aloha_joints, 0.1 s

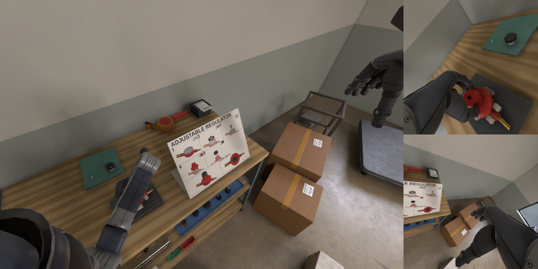R joints 47 96 -37 93 71 -115 34, 481 -257 576, 0 0 -100, 100 0 0, 96, tips 15 -12 123, 21 106 124, 4 106 125, -13 107 122, -28 104 102. L joints 52 18 -53 85 -22 -109 106, 385 384 91, 0 0 -100, 39 -92 0, 36, tips 15 -20 124, 24 -71 125, 6 -70 125, -10 -40 65, -21 -39 59. Torso joints 775. Base. Head 12 44. Camera 114 17 780, 70 15 -70, 21 -98 0
[0.907, 0.313, -0.922, 1.492, -0.375, -1.909, 1.845, 0.37, 0.015, -0.020, 0.124, 0.024, -0.071, 0.125, 0.006, -0.070, 0.125, -0.010, -0.040, 0.065, -0.021, -0.039, 0.059, 0.823, 1.676, -0.642, 1.627, 1.234, -2.008, 0.597, 1.00, 0.015, -0.012, 0.123, 0.021, 0.106, 0.124, 0.004, 0.106, 0.125, -0.013, 0.107, 0.122, -0.028, 0.104, 0.102, 0.775, 0.000, 0.000, 0.000, 0.211, 0.769]

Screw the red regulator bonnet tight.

[0.955, 0.277, -0.951, 1.528, -0.415, -1.856, 1.755, 0.21, 0.016, -0.036, 0.121, 0.023, -0.064, 0.123, 0.006, -0.061, 0.122, -0.010, -0.040, 0.062, -0.021, -0.039, 0.056, 0.824, 1.676, -0.641, 1.627, 1.234, -2.008, 0.597, 1.00, 0.015, -0.012, 0.123, 0.021, 0.106, 0.124, 0.004, 0.106, 0.125, -0.013, 0.107, 0.122, -0.028, 0.104, 0.102, 0.775, 0.000, 0.000, -0.001, 0.210, 0.768]
